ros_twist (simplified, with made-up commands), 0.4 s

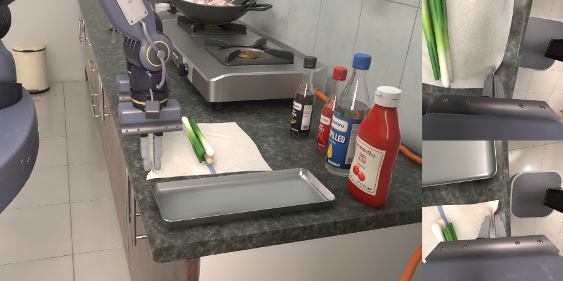R 398 -77 13, 3 0 -100, -100 -5 -3, 9. L 400 97 13, 2 0 -100, -100 -5 -2, 2. Base. Camera 316 -857 425, 22 88 -42, 97 -22 5

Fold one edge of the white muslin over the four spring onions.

right_twist: {linear: {x: 0.017, y: 0.002, z: 0.001}, angular: {x: 0.00, y: 0.00, z: 0.00}}
right_gripper: {position: 0.000}
left_twist: {linear: {x: 0.000, y: 0.000, z: 0.000}, angular: {x: 0.00, y: 0.00, z: 0.00}}
left_gripper: {position: 0.005}
cmd_vel: {linear: {x: 0.000, y: 0.000}, angular: {z: 0.000}}
